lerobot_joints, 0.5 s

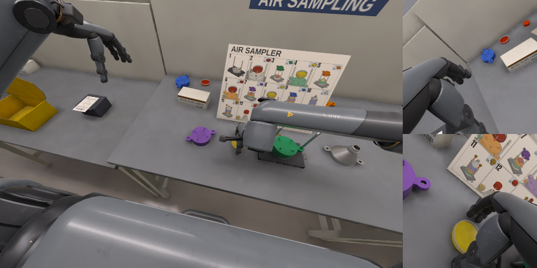R joints 73 64 -78 128 -134 78 -91, 446 -80 16, 0 -1 -100, 100 -3 0, 76, tips 17 0 123, 28 93 125, 6 93 124, -13 40 67. L joints 6 82 28 130 81 -92 37, 471 359 277, 0 0 -100, -100 1 0, 96, tips 17 13 122, 29 -106 123, 6 -107 125, -18 -107 121. Torso joints 631. Base. Camera 121 15 496, 57 12 -81, 20 -98 0
{"right_j1.pos": 73.0, "right_j2.pos": 64.0, "right_j3.pos": -77.6, "right_j4.pos": 128.5, "right_j5.pos": -133.9, "right_j6.pos": 77.5, "right_j7.pos": -91.1, "right_grip.pos": 79, "right_thumb_x.pos": 17.2, "right_thumb_y.pos": 0.5, "right_thumb_z.pos": 123.2, "right_index_x.pos": 27.8, "right_index_y.pos": 92.8, "right_index_z.pos": 124.8, "right_middle_x.pos": 5.6, "right_middle_y.pos": 93.3, "right_middle_z.pos": 124.2, "right_ring_x.pos": -13.1, "right_ring_y.pos": 40.0, "right_ring_z.pos": 66.5, "left_j1.pos": 5.7, "left_j2.pos": 81.8, "left_j3.pos": 27.6, "left_j4.pos": 130.2, "left_j5.pos": 81.1, "left_j6.pos": -91.7, "left_j7.pos": 36.9, "left_grip.pos": 100, "left_thumb_x.pos": 16.8, "left_thumb_y.pos": 12.6, "left_thumb_z.pos": 122.0, "left_index_x.pos": 29.1, "left_index_y.pos": -106.0, "left_index_z.pos": 123.5, "left_middle_x.pos": 5.6, "left_middle_y.pos": -106.9, "left_middle_z.pos": 124.6, "left_ring_x.pos": -18.0, "left_ring_y.pos": -107.0, "left_ring_z.pos": 121.0, "t1.pos": 631.1, "forward.pos": 0.0, "left.pos": 0.0, "turn_left.pos": 0.0}

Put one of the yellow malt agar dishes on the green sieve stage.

{"right_j1.pos": 73.0, "right_j2.pos": 64.0, "right_j3.pos": -77.6, "right_j4.pos": 128.7, "right_j5.pos": -134.0, "right_j6.pos": 77.6, "right_j7.pos": -91.0, "right_grip.pos": 57, "right_thumb_x.pos": 16.8, "right_thumb_y.pos": 12.8, "right_thumb_z.pos": 123.2, "right_index_x.pos": 27.3, "right_index_y.pos": 82.6, "right_index_z.pos": 124.8, "right_middle_x.pos": 5.6, "right_middle_y.pos": 83.1, "right_middle_z.pos": 124.3, "right_ring_x.pos": -13.1, "right_ring_y.pos": 40.0, "right_ring_z.pos": 66.6, "left_j1.pos": 5.7, "left_j2.pos": 81.8, "left_j3.pos": 27.6, "left_j4.pos": 130.2, "left_j5.pos": 81.1, "left_j6.pos": -91.7, "left_j7.pos": 36.9, "left_grip.pos": 100, "left_thumb_x.pos": 16.8, "left_thumb_y.pos": 12.6, "left_thumb_z.pos": 122.0, "left_index_x.pos": 29.1, "left_index_y.pos": -106.0, "left_index_z.pos": 123.5, "left_middle_x.pos": 5.6, "left_middle_y.pos": -106.9, "left_middle_z.pos": 124.6, "left_ring_x.pos": -18.0, "left_ring_y.pos": -107.0, "left_ring_z.pos": 121.0, "t1.pos": 631.1, "forward.pos": 0.0, "left.pos": 0.0, "turn_left.pos": 0.0}
